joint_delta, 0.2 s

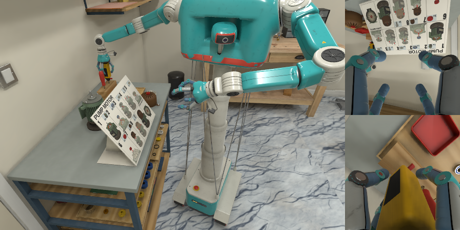R joints -31 65 26 56 76 -75 -74, 76 -804 992, 0 0 -100, 93 36 0, 59, tips 0 -36 123, 36 0 123, 0 36 123, -36 0 122. L joints 60 37 -76 98 -67 22 84, 415 -54 1132, 1 -91 -42, 71 30 -63, 70, tips 0 42 123, 42 0 123, 0 -42 123, -42 0 123. Torso joints 670. Base. Camera 1059 257 1528, -73 -40 -56, -46 89 -3

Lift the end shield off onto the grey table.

R495502504506502497503501t500500500i500500500m500501500r500500500 L500500500500500500500501t500501500i500500500m500499500r500500500 B500500500
